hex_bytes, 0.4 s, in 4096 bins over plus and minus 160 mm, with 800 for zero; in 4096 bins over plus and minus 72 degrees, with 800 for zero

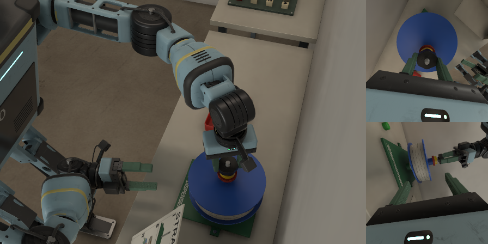R -133 907 484, 100 -1 -7, -1 -100 1, 88. L 63 830 473, 0 100 0, -99 0 -14, 47. Base. Camera 1020, -4 81 59, 100 5 0

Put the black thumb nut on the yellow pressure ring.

8008008008008008003387FE7FD804804801D46AA7800800800
